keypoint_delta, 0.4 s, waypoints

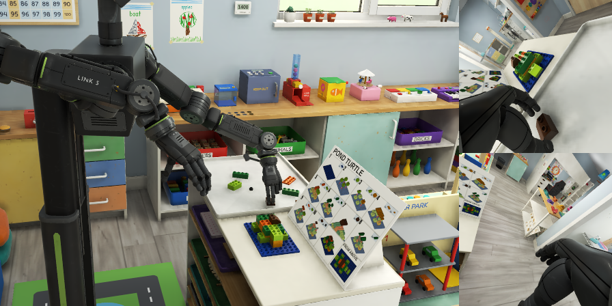R -69 489 954, -1 100 0, 94 1 -35, 81, tips 13 -10 103, 18 89 104, 3 90 105, -11 90 102, -24 88 86. L 191 877 1628, 14 99 2, -10 0 99, 46, tips 13 -10 104, 20 -68 105, 6 -68 105, -8 -34 55, -17 -32 50. Base. Camera 910, 2 40 92, 100 -5 0

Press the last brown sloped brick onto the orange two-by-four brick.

R500500500t500500500 L499509500500499505501499496t500501500i500500500m500500500l499500499 B500500500
